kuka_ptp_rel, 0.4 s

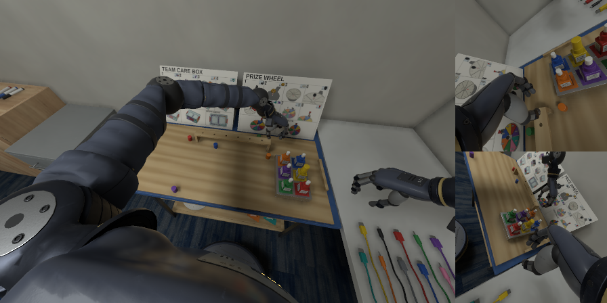R joints 107 82 -115 122 100 -47 -21, 430 -279 193, 0 0 -100, 58 82 0, 32, tips 15 23 125, 24 71 126, 7 70 125, -10 41 66, -22 39 59. L joints 86 20 -105 67 106 -38 -21, 642 16 118, 1 -1 -100, -49 87 -1, 35, tips 15 -22 124, 24 -72 125, 6 -72 125, -10 -41 65, -21 -39 59. Torso joints 723. Base. Head 23 53. Camera 119 29 627, 56 24 -79, 39 -92 0

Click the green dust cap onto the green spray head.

R: PTP_REL {A1 0.12, A2 0.00, A3 0.10, A4 -0.04, A5 0.15, A6 -0.19, A7 -0.01}
R: GRIP(31.9)
L: PTP_REL {A1 -0.09, A2 0.92, A3 -4.15, A4 -7.90, A5 -0.34, A6 3.34, A7 8.13}
SET_torso({t1 -1.3})
